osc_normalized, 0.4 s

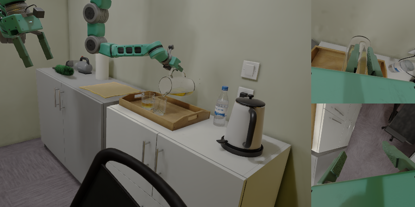R 543 -25 359, 6 33 -94, 92 -39 -8, 104. L 92 642 250, -42 76 -49, 87 49 0, 21. Base. Camera 1405 133 499, -91 26 -31, 25 97 7

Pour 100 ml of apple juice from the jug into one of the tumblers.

[0.000, 0.000, 0.000, 0.000, 0.000, 0.000, -1.00, 0.006, -0.011, 0.005, 0.008, 0.013, -0.001, 1.00, 0.000, 0.000, 0.000]
